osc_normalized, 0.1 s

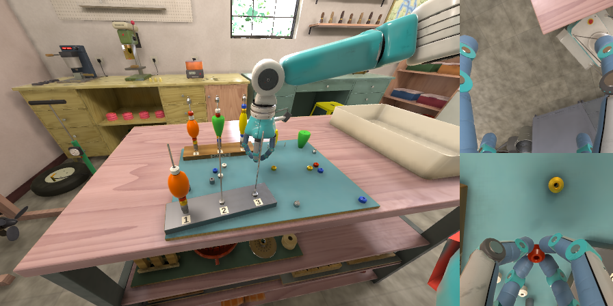R 427 -312 74, 0 0 -100, -64 76 0, 12, tips 0 -13 124, 13 0 124, 0 13 124, -14 0 124. L 476 258 403, 0 0 -100, 0 -100 0, 126, tips 0 73 123, 73 0 123, 0 -73 123, -73 0 123. Base. Head -32 34. Camera 151 -46 341, 70 -43 -57, -52 -85 0

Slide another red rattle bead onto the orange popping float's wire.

[-0.013, 0.078, 0.118, 0.000, 0.000, 0.000, 1.00, 0.000, 0.000, 0.000, 0.000, 0.000, 0.000, 0.000, 0.000, 0.000, 0.000, 0.000, 0.000, 0.000, 0.000, 0.000, 0.000, 0.000, 0.000, -1.00, 0.000, 0.000, 0.000, 0.000, 0.000, 0.000, 0.000, 0.000, 0.000, 0.000, 0.000, 0.000, 0.000, 0.000, 0.000, 0.000, 0.000]
